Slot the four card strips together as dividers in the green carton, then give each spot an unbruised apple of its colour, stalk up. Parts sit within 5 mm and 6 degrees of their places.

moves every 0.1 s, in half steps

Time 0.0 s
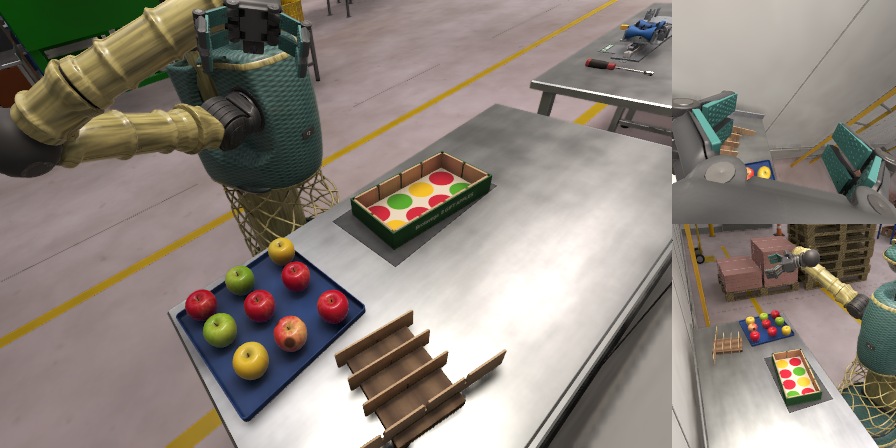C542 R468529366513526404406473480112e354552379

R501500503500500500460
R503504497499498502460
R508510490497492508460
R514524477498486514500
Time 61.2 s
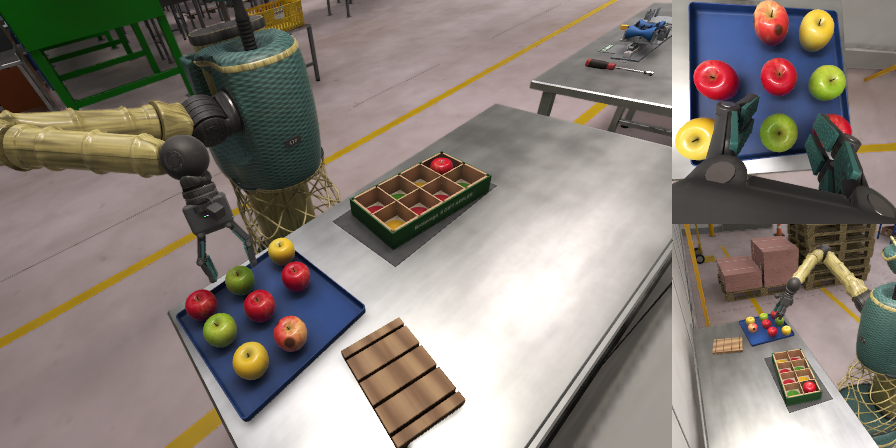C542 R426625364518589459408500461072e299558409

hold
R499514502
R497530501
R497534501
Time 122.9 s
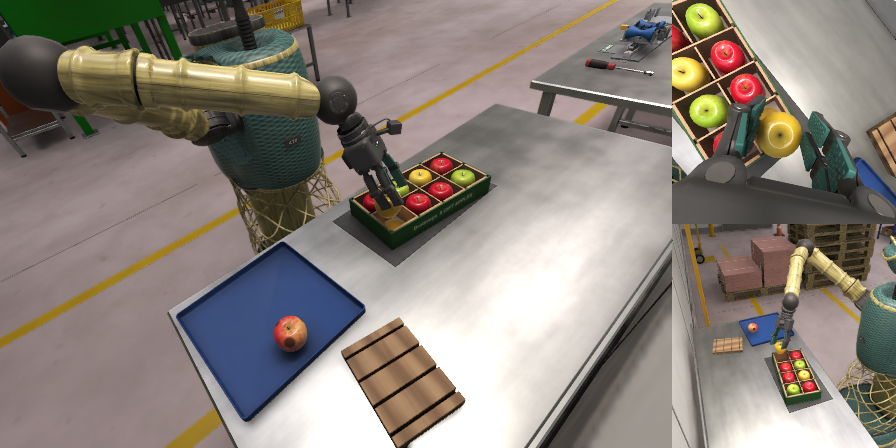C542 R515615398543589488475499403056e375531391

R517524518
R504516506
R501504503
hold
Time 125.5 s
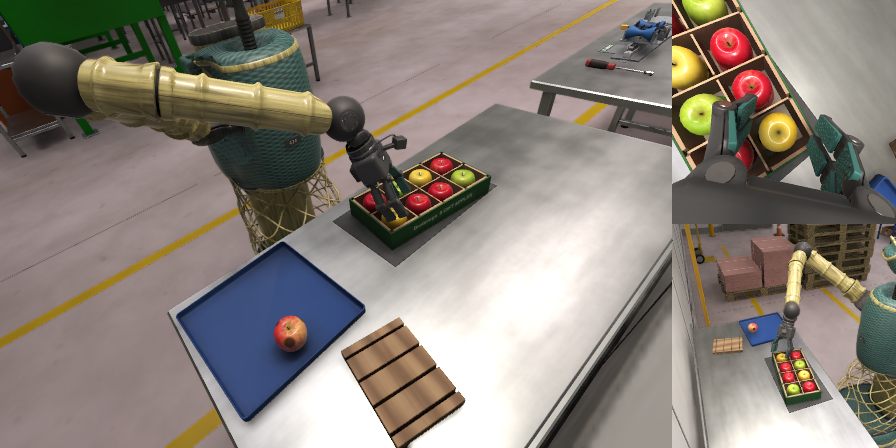C542 R517623400544589489477499403087e380534390

R482418504500500500536
R468416508
R453420514
R443426513
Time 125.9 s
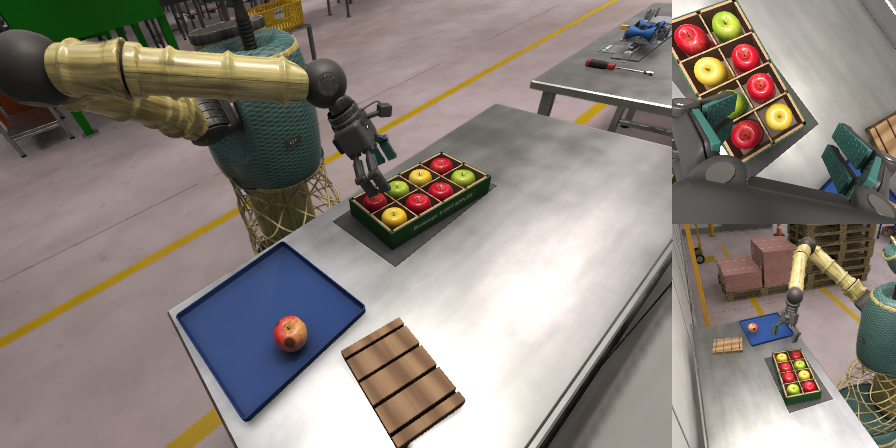C542 R509605402544589489477499403112e369529394

R443436513
R449448513e440502510
R463464509e456504506
R477476505
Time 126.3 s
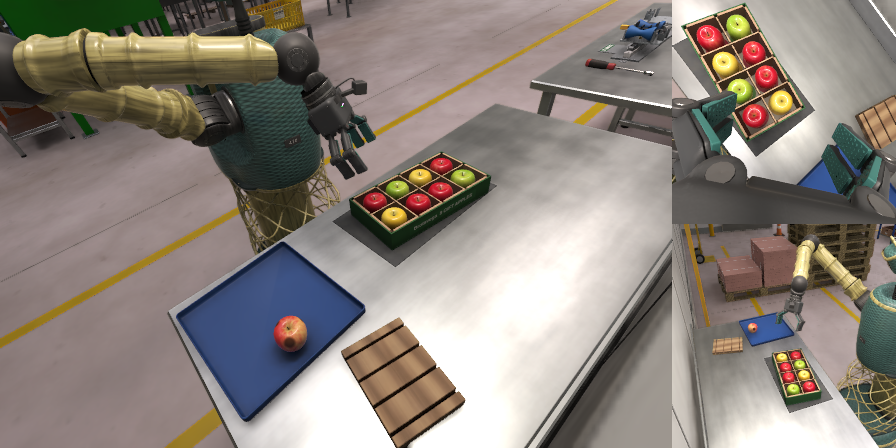C542 R500595404544589489477499403112e356528396

R489488503
hold
hold
hold
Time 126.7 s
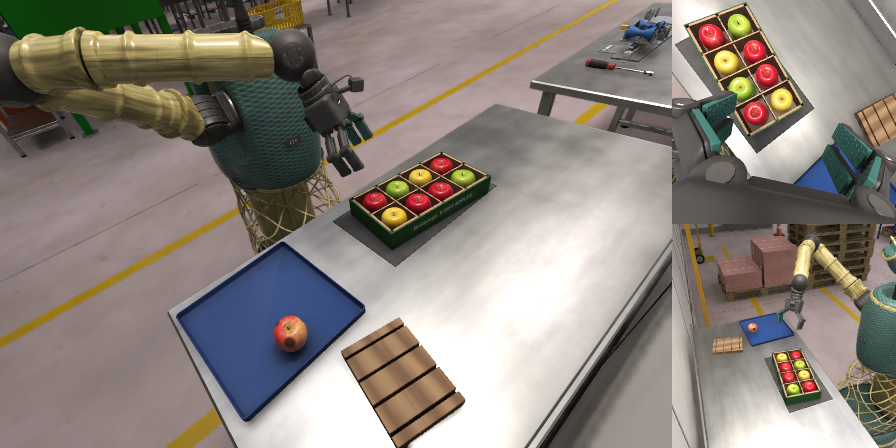C542 R498594405544589489477499403112e354528397

hold
hold
R501500503
hold
hold
R502500501
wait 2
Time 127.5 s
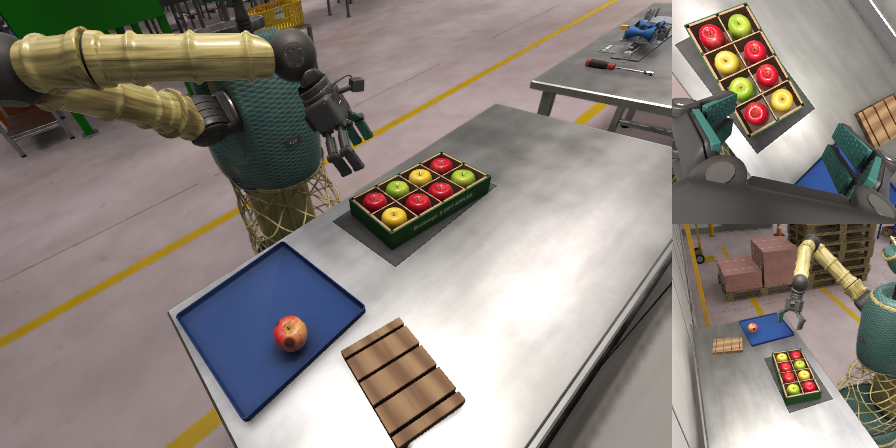C542 R498594405544589489477499403112e355528397

R517504506500498500460
R536510512500498500460
R561520518500498500460
R581526522500498500467
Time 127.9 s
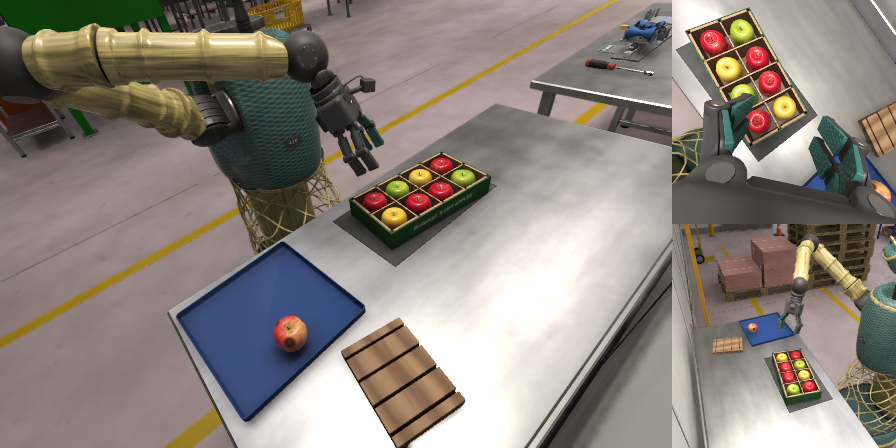C542 R506596407544589490479499402070e363526396

R592530526
R598532528
R600534529500498500500
R600536529
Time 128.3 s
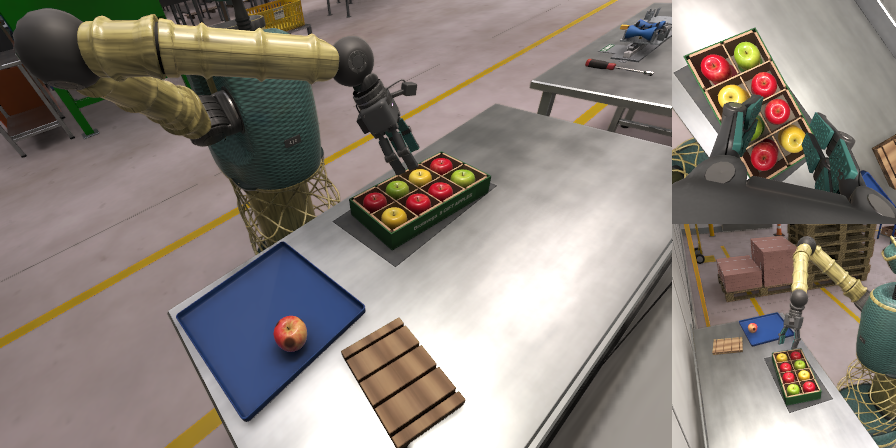C542 R527603413543590491479500402063e387524396

R598542530500496500500
R592548528
R579560524
R561564518499498497500
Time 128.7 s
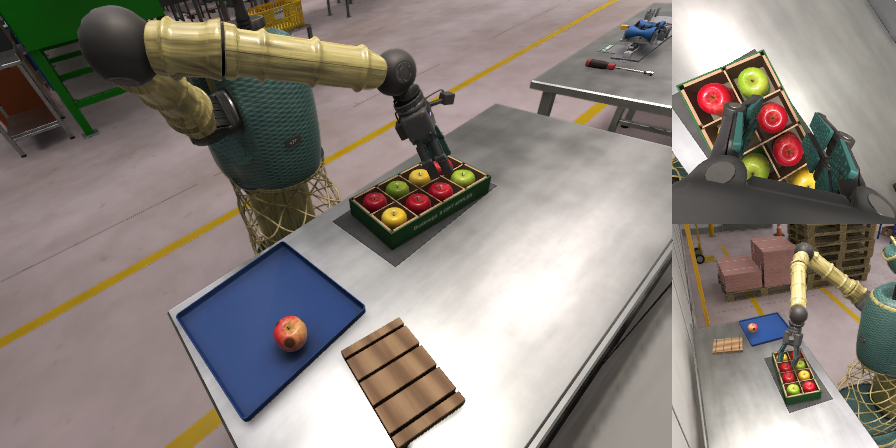C542 R546614419542590492481500402063e409527398

R534554511
R511536504
R500518500
R500508500
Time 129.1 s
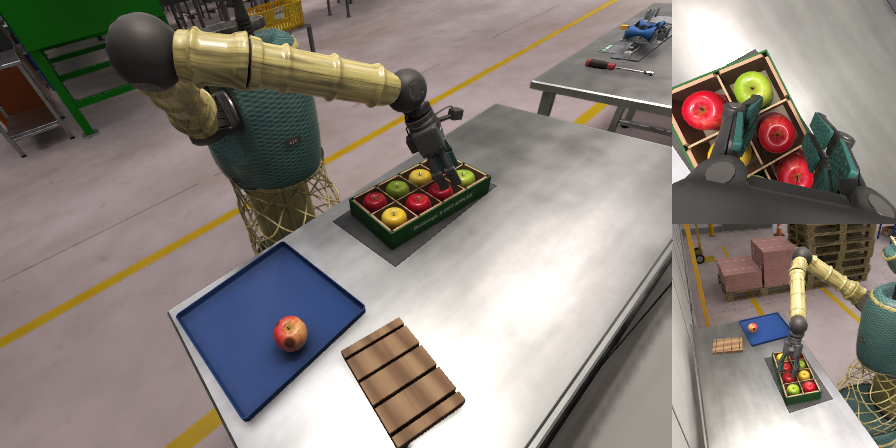C542 R551623420543590492482499402063e416530398

hold
hold
hold
R498498499
